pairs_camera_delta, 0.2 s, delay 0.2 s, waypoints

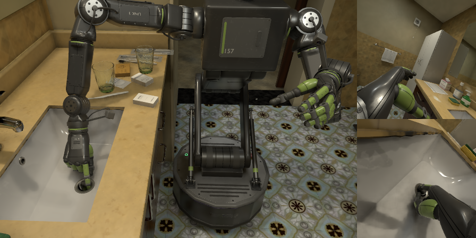R -301 172 913, -2 75 66, 7 66 -75, 0, tips 32 78 95, 30 118 118, 5 40 64, -10 37 59, -22 37 54. L 238 -29 595, -91 42 -6, -16 -21 96, 96, tips 15 12 123, 21 -106 124, 4 -106 125, -13 -107 122, -28 -104 102. Camera 1339, 1 -80 -60

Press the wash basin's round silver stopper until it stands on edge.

R: position x=-1 y=+7 z=+10 rotation rx=+3.3 ry=+0.1 rz=+0.8 thumb thumb_x=+0 thumb_y=+0 thumb_z=+0 index index_x=-2 index_y=-12 index_z=+5 middle middle_x=+0 middle_y=+0 middle_z=+0 ring ring_x=+0 ring_y=+0 ring_z=+0 little little_x=+0 little_y=+0 little_z=+1 | L: position x=-1 y=+1 z=-1 rotation rx=+0.1 ry=+0.0 rz=+0.0
